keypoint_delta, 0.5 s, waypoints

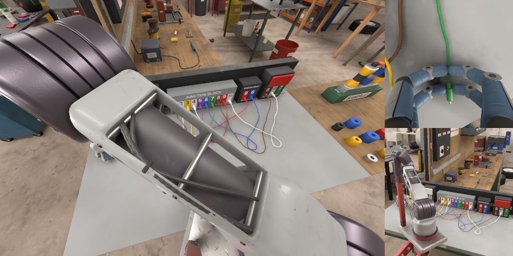R -383 595 267, -1 100 1, -55 0 -84, 0, tips 18 -8 131, 18 7 132, -18 13 130, -18 -13 130. Base. Head 16 55. Camera 594, 0 82 57, 100 0 0

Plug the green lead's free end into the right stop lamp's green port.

R502500499503501504498501496t500520484i500471475m500472480r500529479 B500500500
